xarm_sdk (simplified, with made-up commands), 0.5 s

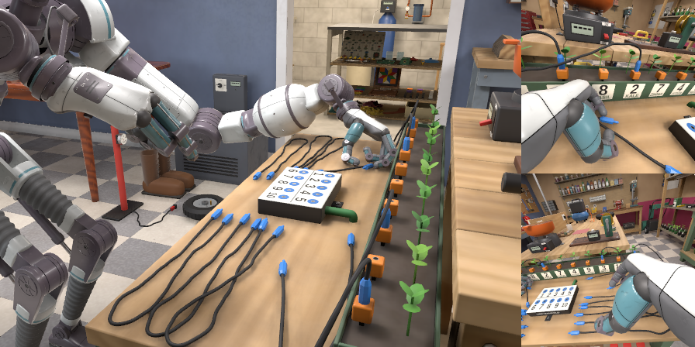R 703 -294 195, 17 62 -77, 97 -25 1, 50, tips 22 10 154, 21 106 154, 9 55 93. L 933 235 2, 2 -64 -77, -100 -2 -1, 18, tips 24 -32 134, 25 -86 136, 9 -54 93. Base. Camera 1084 -857 409, -35 86 -37, 93 37 0
right.set_servo_cartesian([702.9, -293.6, 194.7, 178.9, -40.0, 76.1])
right.set_gripper_position(357)
right.move_thumb(21.6, 10.0, 153.6)
right.move_index(21.0, 106.1, 154.3)
right.move_middle(8.7, 54.7, 92.8)
left.set_servo_cartesian([932.5, 235.1, 1.6, -179.1, -39.9, -89.5])
left.set_gripper_position(128)
left.move_thumb(24.2, -31.7, 133.7)
left.move_index(25.3, -86.4, 135.8)
left.move_middle(8.8, -53.6, 92.5)
base.move(0.0, 0.0, 0.0)

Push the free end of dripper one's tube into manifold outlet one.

right.set_servo_cartesian([703.4, -293.5, 194.3, 179.0, -40.0, 76.0])
right.set_gripper_position(360)
right.move_thumb(21.6, 9.9, 153.5)
right.move_middle(8.8, 54.7, 92.9)
left.set_servo_cartesian([933.9, 235.0, 0.4, -179.6, -40.0, -85.3])
left.set_gripper_position(105)
left.move_thumb(24.0, -35.2, 133.2)
left.move_index(25.3, -84.0, 134.8)
left.move_middle(8.3, -54.7, 93.3)
base.move(0.1, 0.1, 0.0)
